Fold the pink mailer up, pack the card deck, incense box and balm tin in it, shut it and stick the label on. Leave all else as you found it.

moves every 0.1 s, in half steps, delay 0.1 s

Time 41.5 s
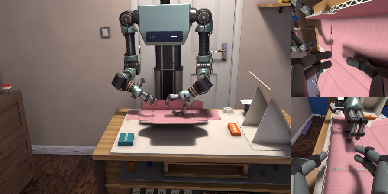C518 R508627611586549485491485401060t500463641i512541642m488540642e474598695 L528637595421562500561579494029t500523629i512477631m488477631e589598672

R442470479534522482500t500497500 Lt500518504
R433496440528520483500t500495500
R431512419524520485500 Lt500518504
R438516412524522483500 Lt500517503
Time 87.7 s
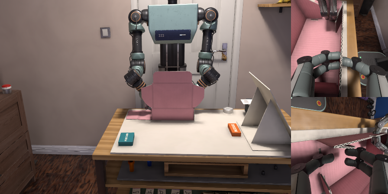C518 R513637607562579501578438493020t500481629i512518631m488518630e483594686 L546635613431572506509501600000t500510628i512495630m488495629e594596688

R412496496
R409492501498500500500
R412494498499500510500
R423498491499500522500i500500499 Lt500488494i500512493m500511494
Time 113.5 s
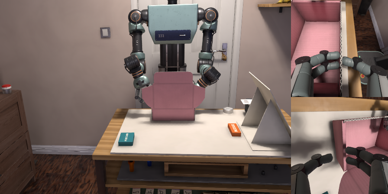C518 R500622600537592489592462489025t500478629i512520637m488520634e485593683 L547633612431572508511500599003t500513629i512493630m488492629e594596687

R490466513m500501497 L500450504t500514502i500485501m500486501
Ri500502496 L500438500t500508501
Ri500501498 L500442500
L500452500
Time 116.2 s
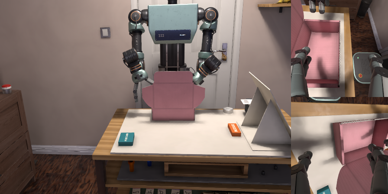C518 R498616602536592489592462489126t500427646i512573647m488573647e483593682 L547617612431572508511500599126t500575645i512426647m488426647e593596685

R472498495498500504500t500512500i500488500m500489500 L527496509496506498500t500488500i500512500m500512500
R445498487493500507500m500489500 L552496518493510495500t500488500i500512500m500512500
R420498480489500509500t500509499i500490499m500490499 L576494525491514493500t500490500i500511500m500511500
R402498476489500511500t500503501i500498501m500498501 L593494531489518493500t500493500i500511500m500511500
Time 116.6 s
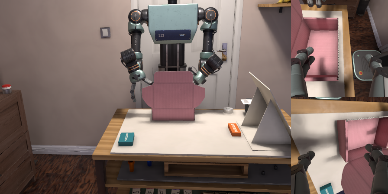C518 R493616601534593487593464490111t500436646i512564647m488564647e478592682 L552617614432573508515502599112t500565646i512436647m488436647e598596685

R396498476488500513500t500497500i500498500m500499500 L597494534489520493500t500494500i500511500m500511500
R397498472486500514500t500499500i500499500m500498500 L601494534487522490500t500494500i500511500m500511500
R402498460484500514500t500501499m500498499 L601492530483526488500t500494500i500511500m500511500
R412498447484500514500t500503500m500500499 L599488528480532485500t500493500i500511500m500511500
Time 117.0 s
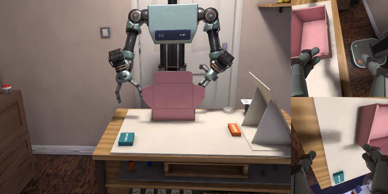C518 R471617595526594479596472493107t500436646i512560647m488560647e461589682 L572616620438578511529509595091t500557646i512448647m488449647e619595689

R441498424484500516500t500514501i500491501m500492501 L586488522476538483500t500492500i500511500m500511500
R469500408484502518500t500502500i500500499m500499500 L573486517472544481500t500491500i500505500m500505500
R498500399484502516500t500506500i500496500m500495500 L557486511470548478500t500491500i500504500m500504500
R515498395484500514500t500495499i500504499m500503499 L545486507468550478500t500491500
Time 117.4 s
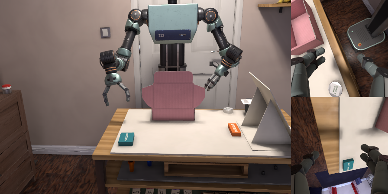C518 R457617580516594469598482495093t500445647i512555647m488556647e458584674 L591614625451587511554520582071t500549646i512460647m488460647e639589691

R524498398486500514500 L536486504470548478500t500501500i500503500m500503500
R526498402486500514500 L534486504468548478500t500492499i500510499m500510499
R524498420489500511500 L534486504468548478500t500499500i500501500m500501500
R519496442491500509500 L534486506468550478500t500489499i500506499m500506499
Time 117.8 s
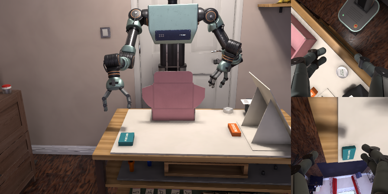C518 R460617558507591460600491497100t500441646i512558647m488558647e468576659 L600612625469595505582525552063t500543646i512463647m488463647e643586692

R512496469 L534486506468548478500t500499500i500496500m500496500
L534486506468548478500
L536486506468548478500t500503500
L534486506472542481500
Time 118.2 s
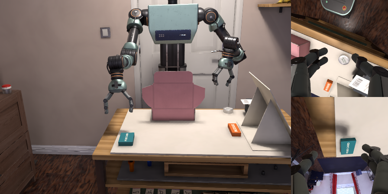C518 R463617549503590457600495497100t500441646i512558646m488558646e471572653 L608609626483598491597518514055t500537645i512465646m488465646e651582697

L522490505483526488500
Li500499500m500499500
L498498500498502500500
hold
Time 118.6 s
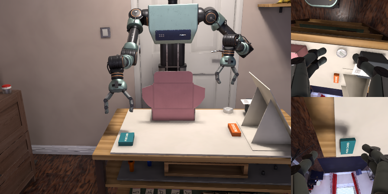C518 R463617549503590456600495497100t500441646i512558646m488558646e472572654 L613607626490598480599509492059t500539645i512463647m488463646e661572701

hold
hold
L502498504
hold
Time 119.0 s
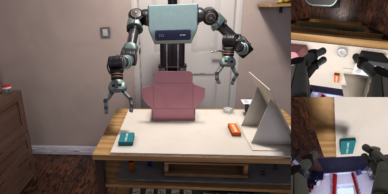C518 R463617549503590456600495497100t500441646i512558646m488558646e472572654 L612607626490597480599509491059t500539645i512462646m488462646e661573701

R498496504
hold
hold
hold
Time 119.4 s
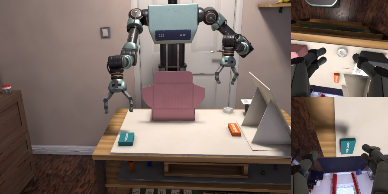C518 R463617549503590456600495497100t500441646i512558646m488558646e471572654 L612607626489597480599509491059t500539645i512462646m488462646e662572701

B503502500
B513509498
B527519496
B539526495
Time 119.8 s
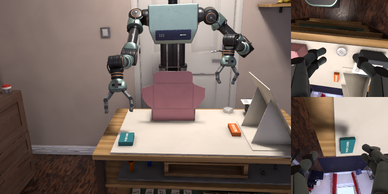C518 R463616549503590456600495497100t500441646i512558646m488558646e472572652 L613607625490597480599509491059t500539645i512462646m488462646e663572699

B543529495
B542528495
B534523496
B519513498
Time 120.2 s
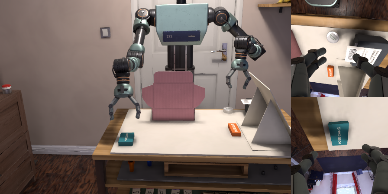C518 R472617528502590457600495495100t500441646i512558646m488558646e481572635 L623608601489597481599509490059t500539645i512462646m488462646e672572679

hold
hold
hold
hold
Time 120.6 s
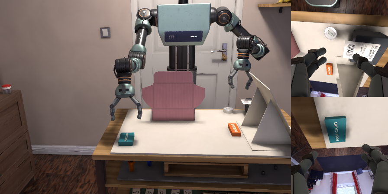C518 R472616527502590456600495495100t500441646i512558646m488558646e484573631 L624607601489597480599509489059t500539645i512462646m488462646e675572674

R505504493500500500500
hold
hold
hold
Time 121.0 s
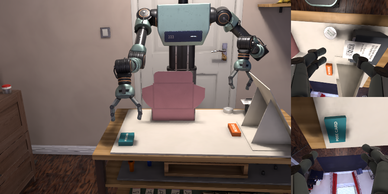C518 R473617526502590456600495495100t500441646i512558646m488558646e484572631 L624608599489597480599509490059t500539645i512462646m488462646e675572674

R497496506
L500498504
R500500500
R498518498
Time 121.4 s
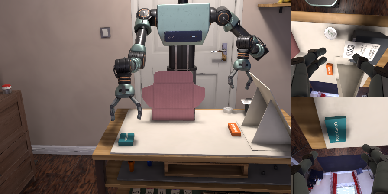C518 R473616527502590456600495495100t500441646i512558646m488558646e484572631 L624607600489597480599509489059t500539645i512462646m488462646e675572674

R497538496
R494548497
R496542498
R498526498
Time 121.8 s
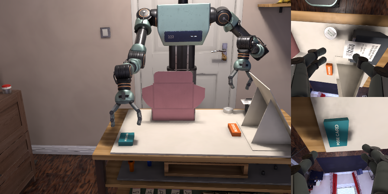C518 R472623525502590456600495495100t500441646i512558646m488558646e484571630 L624608600489597480599509489059t500539645i512462646m488462646e675572674

R500508500
hold
hold
R496526503t500507500i500492500m500494500
R494556503i500489500
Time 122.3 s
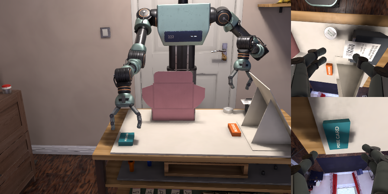C518 R472627525502590456600495495100t500441646i512558646m488558646e484571629 L624608600489597480599509489059t500539645i512462646m488462646e675572674

R496568503t500506500i500494500
R498556502t500502500i500495500m500494500
R500532504m500495500
Rt500501500
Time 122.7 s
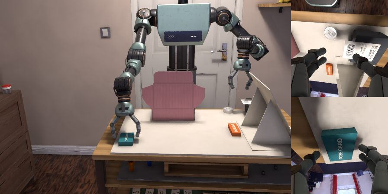C518 R471639525502590456600495495087t500447646i512550646m488552646e484568627 L624608600489597480599509489059t500539645i512462646m488462646e675572674

R502498504t500503500
Rt500502500
Rt500503500i500496500m500496500
Rt500504500i500495500m500494500
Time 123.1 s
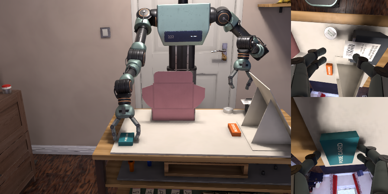C518 R472641525502590456600495495083t500449646i512548646m488549646e484568627 L624607600489597480599509489059t500539645i512462646m488462646e675572674

Rt500505500i500495500
Ri500495500m500495500
Rt500503500i500495500m500495500
Rt500502500i500495500m500495500
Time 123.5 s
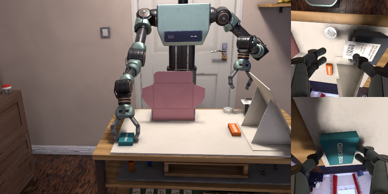C518 R472641525502590456600495495073t500453646i512543646m488543646e484568627 L624608600489597480599509489059t500539645i512462646m488462646e675572674

Rt500503500i500495500m500495500
Rt500504500i500495500m500495500
Rt500504500i500495500m500495500
Rt500505500i500495500m500495500
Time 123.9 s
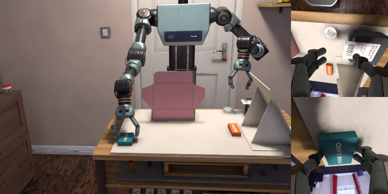C518 R472641525502590456600495495066t500455646i512539646m488539646e484568627 L624608600489597480599509489059t500539645i512462646m488462646e675572674

Rt500500499i500495500m500499500
Rt500502500i500499500m500499500
Rt500506500i500496500m500496500
Rt500511499i500494499m500493499
R498494502t500511499i500493499
R498470504t500511499i500491499m500491499
R499446508
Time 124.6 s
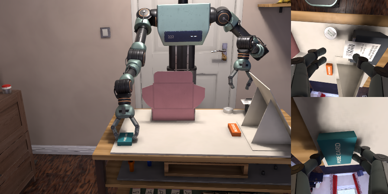C518 R472641525502590456600495495060t500459646i512536647m488536647e484568627 L624608600489597480599509489059t500539645i512462646m488462646e675572674

R494444532
R489456555
R486472581
R485482595
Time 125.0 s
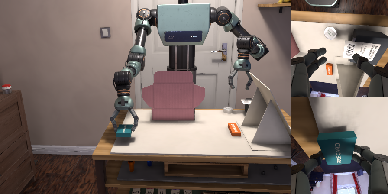C518 R470631531502590456600495495059t500459646i512535647m488535647e483577635 L624608600489597480599509489059t500539645i512462646m488462646e675572674

R481490605
R481488605
R484488603
R488488603
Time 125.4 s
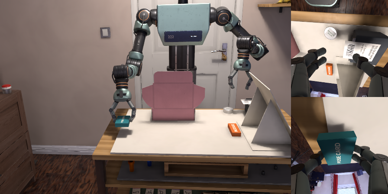C518 R468629549502590456600495495059t500459646i512535647m488535647e477588655 L624608600489597480599509489059t500539645i512462646m488462646e675572674

R496486602500502500500
R502484603500504500500
R508484604
R510484602500502498500
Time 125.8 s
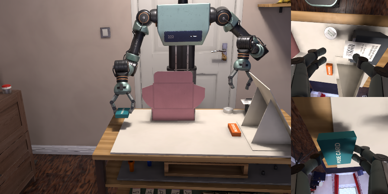C518 R466626573501590456600495493059t500459646i512535647m488535647e469592676 L624608600489597480599509489059t500539645i512462646m488462646e675572674

R518482601500504498500
R529478594
R553474579
R572472553
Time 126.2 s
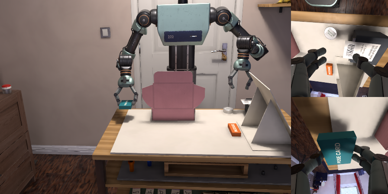C518 R470622594501590455599495491059t500459646i512535647m488535647e461589697 L624607600489597480599509489059t500539645i512462646m488462646e675572674

R575474531
R564478520
R537486512
hold
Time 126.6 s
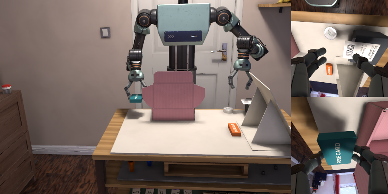C518 R484617602501590455599495491059t500459646i512535647m488535647e480595701 L624608600489597480599509490059t500539645i512462646m488462646e674573674

hold
R498500502
hold
hold
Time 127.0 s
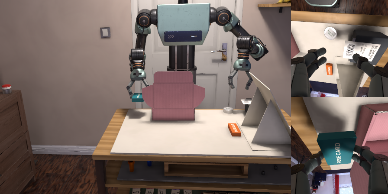C518 R486617603501590456599495491059t500459646i512535647m488535647e483596701 L624607600489597480599509489059t500539645i512462646m488462646e674573674

hold
hold
B500503500
B500512500
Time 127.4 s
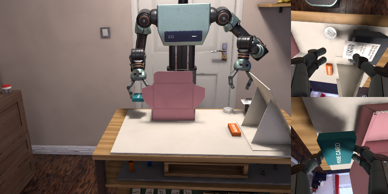C518 R486617603501590456599494491059t500459646i512535647m488535647e484596701 L624608600489597480599509489059t500539645i512462646m488462646e675572674

B500527500
B500542500
B500554500
R512494499500502502500 L514502502 B500559500
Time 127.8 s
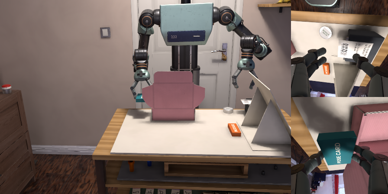C518 R491617602502590456599494491059t500459646i512535647m488535647e493596700 L629607599490597480599508489059t500539645i512462646m488462646e684572673

R506496501 B499557499
B499549499
B500537500
B500523500
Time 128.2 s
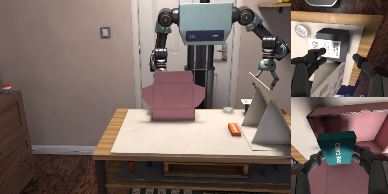C518 R518616599500590456599495490059t500459646i512535647m488535647e517596698 L656608597489597480599509489059t500539645i512462646m488462646e708572670

hold
hold
hold
hold
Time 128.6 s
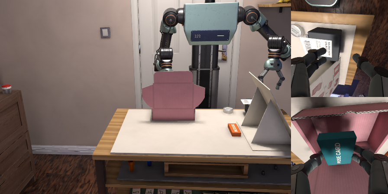C518 R525617599500590456599495490059t500459646i512535647m488535647e522596698 L663607596489597480599509489059t500539645i512462646m488462646e713573670

hold
hold
hold
hold
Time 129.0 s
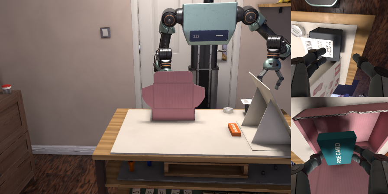C518 R525617599500590456599495490059t500459646i512535647m488535647e523596698 L663608596489597480599509489059t500539645i512462646m488462646e713572670

hold
hold
R506522497
R513548491
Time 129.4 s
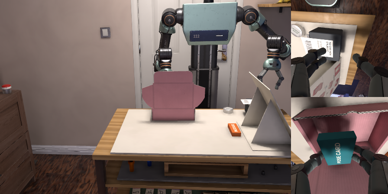C518 R525617599501590456599495490059t500459646i512535647m488535647e523596698 L663607596489597480599509489059t500539645i512462646m488462646e713572670

R511566493
R504566498
R498564502
R498558504
